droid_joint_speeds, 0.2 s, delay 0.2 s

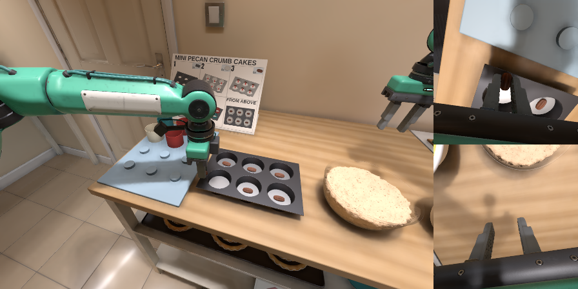R joints 133 70 -112 96 -74 106 -135, 520 -483 1014, 0 0 -100, 32 95 0, 36. L joints 112 24 -99 111 109 -84 -13, 474 29 901, -1 1 -100, 99 -14 -1, 16. Torso joints 452. Base. Head -1 38. Camera 141 -4 1255, 79 -2 -62, -2 -100 0

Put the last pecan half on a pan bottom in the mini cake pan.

[0.00, 0.00, 0.00, 0.01, 0.00, 0.00, 0.01, 0.67, -0.03, -0.03, 0.03, 0.02, -0.06, 0.01, -0.01, 0.87, 0.003, 0.000, 0.000, 0.00, 0.00, 0.00]
